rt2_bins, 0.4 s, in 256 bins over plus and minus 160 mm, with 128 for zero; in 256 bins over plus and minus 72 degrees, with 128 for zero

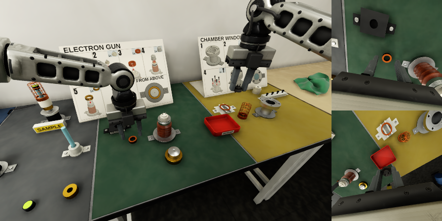R 564 -196 179, -1 0 -100, 0 -100 0, 27. L 464 153 35, 0 0 -100, 38 -92 0, 46. Base. Head 5 37. Camera 127 7 395, 80 6 -60, 8 -100 0

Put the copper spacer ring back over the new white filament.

0 128 128 128 128 128 128 206 128 128 119 128 128 128 149 128 128 128 128 128
